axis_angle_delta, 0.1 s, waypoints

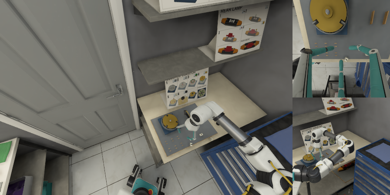R 530 -132 111, 1 0 -100, 25 -97 1, 59, tips 0 -35 200, 32 19 199, -31 18 199. Base. Camera 186 22 919, 53 23 -82, 39 -92 0

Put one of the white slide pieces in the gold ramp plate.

position: -3.1 -5.6 -2.0; rotation: -0.01 0.89 -0.46 1.0; gripper: 3.8; thumb: 0.0 1.2 0.0; index: -1.0 -0.6 0.0; middle: 1.0 -0.6 0.0
base: 0.0 0.0 0.0
